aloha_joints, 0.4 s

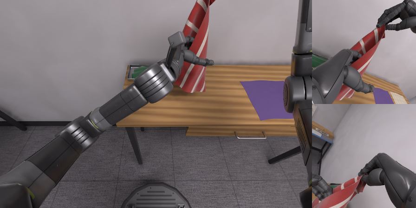R joints 80 28 -22 80 89 -79 -20, 565 -129 1272, 28 50 -82, 39 72 57, 0, tips 12 42 124, 22 47 125, 4 51 126, -12 47 122, -27 49 109. L joints 52 6 -54 116 0 -65 116, 484 -146 1135, 33 -91 -24, -94 -30 -13, 80, tips 15 1 125, 21 -94 125, 4 -94 125, -13 -95 122, -28 -96 106. Torso joints 296. Base. Head 0 50. Camera 88 -2 1380, 61 0 -79, 0 -100 0
[0.904, 0.113, -0.938, 2.016, 0.004, -1.138, 2.033, 0.84, 0.015, 0.001, 0.125, 0.021, -0.094, 0.125, 0.004, -0.094, 0.125, -0.013, -0.095, 0.122, -0.028, -0.096, 0.106, 1.395, 0.495, -0.387, 1.399, 1.549, -1.385, -0.351, 0.00, 0.012, 0.042, 0.124, 0.022, 0.047, 0.125, 0.004, 0.051, 0.126, -0.012, 0.047, 0.122, -0.027, 0.049, 0.109, 0.296, 0.000, 0.000, 0.000, 0.000, 0.872]

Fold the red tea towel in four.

[0.904, 0.113, -0.938, 2.016, 0.004, -1.138, 2.033, 0.83, 0.015, 0.001, 0.125, 0.021, -0.094, 0.125, 0.004, -0.094, 0.125, -0.013, -0.095, 0.122, -0.028, -0.096, 0.106, 1.395, 0.495, -0.387, 1.398, 1.550, -1.385, -0.352, 0.00, 0.018, 0.071, 0.111, 0.019, 0.032, 0.118, 0.005, 0.041, 0.121, -0.012, 0.046, 0.122, -0.027, 0.049, 0.109, 0.296, 0.000, 0.000, 0.000, 0.001, 0.872]
